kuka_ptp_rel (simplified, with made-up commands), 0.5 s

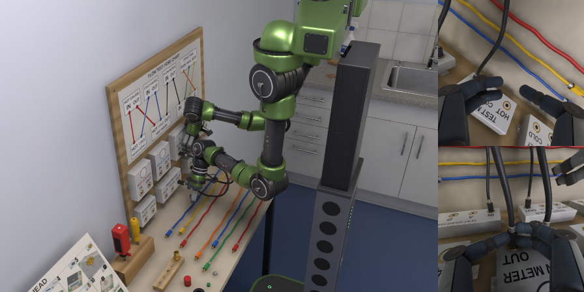R joints -26 12 94 -34 -106 -73, 539 -56 1053, 18 17 -97, -6 99 16, 6, tips 0 -10 125, 12 13 131, -12 14 132. L joints -24 -5 96 -22 -98 -35, 457 96 947, 39 -20 -90, -39 85 -36, 24, tips 0 21 130, 12 -20 130, -12 -20 130. Torso joints 841. Base. Camera -260 1354 2106, 36 -76 -54, -91 -42 -1

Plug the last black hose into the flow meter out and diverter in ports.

R: PTP_REL {A1 0.20, A2 0.06, A3 1.01, A4 -0.16, A5 -0.79, A6 -0.79}
R: GRIP(28.1)
R: SET_thumb({thumb_x 0.0, thumb_y -28.6, thumb_z 13.7})
R: SET_index({index_x 0.0, index_y 22.2, index_z 9.1})
R: SET_middle({middle_x 0.0, middle_y 23.4, middle_z 8.5})
L: PTP_REL {A1 0.01, A2 0.07, A3 -0.09, A4 0.00, A5 0.00, A6 0.00}
L: GRIP(24.0)
SET_base({forward -0.3, left 0.0, turn_left 0.00})
